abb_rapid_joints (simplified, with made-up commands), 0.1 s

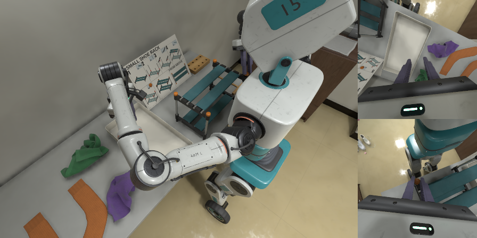R joints 121 70 -106 123 -44 98 87, 243 -236 265, -43 26 -86, 51 86 0, 19. L joints 135 66 -115 95 -71 105 58, 421 396 319, 0 -1 -100, -50 87 -1, 42. Torso joints 371. Base. Camera -21 598 960, 39 -43 -81, -76 -65 -2
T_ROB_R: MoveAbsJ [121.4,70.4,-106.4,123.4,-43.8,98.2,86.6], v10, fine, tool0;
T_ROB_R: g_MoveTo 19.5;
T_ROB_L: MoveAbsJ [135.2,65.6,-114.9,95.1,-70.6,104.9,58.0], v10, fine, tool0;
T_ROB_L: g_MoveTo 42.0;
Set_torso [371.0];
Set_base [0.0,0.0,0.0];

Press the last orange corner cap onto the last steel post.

T_ROB_R: MoveAbsJ [120.1,71.1,-106.9,124.4,-45.7,96.8,85.9], v80, fine, tool0;
T_ROB_R: g_MoveTo 0.0;
Set_base [-0.1,0.0,0.0];
